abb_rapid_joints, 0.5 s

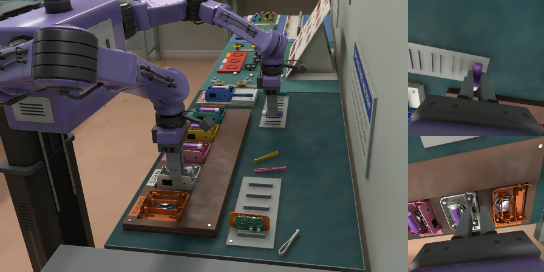R joints 113 33 56 128 72 73 63, 348 -86 67, 0 0 -100, 11 -99 0, 21. L joints 91 65 74 99 -66 -89 -114, 506 341 49, 1 0 -100, 10 -100 0, 16. Torso joints 732. Base. Camera 723 -953 618, -29 85 -44, 95 30 -6
T_ROB_R: MoveAbsJ [112.6,32.6,56.2,128.2,72.3,73.3,62.5], vmax, fine, tool0;
T_ROB_R: g_MoveTo 21.1;
T_ROB_L: MoveAbsJ [91.1,65.0,74.5,98.7,-65.7,-89.4,-114.0], vmax, fine, tool0;
T_ROB_L: g_MoveTo 15.8;
Set_torso [732.1];
Set_base [0.0,0.0,0.0];

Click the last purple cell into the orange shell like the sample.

T_ROB_R: MoveAbsJ [113.7,34.2,53.0,103.4,84.0,75.7,0.1], vmax, fine, tool0;
T_ROB_R: g_MoveTo 18.1;
T_ROB_L: MoveAbsJ [97.9,57.6,73.1,111.4,-61.6,-94.0,-53.1], vmax, fine, tool0;
T_ROB_L: g_MoveTo 0.0;
Set_torso [734.1];
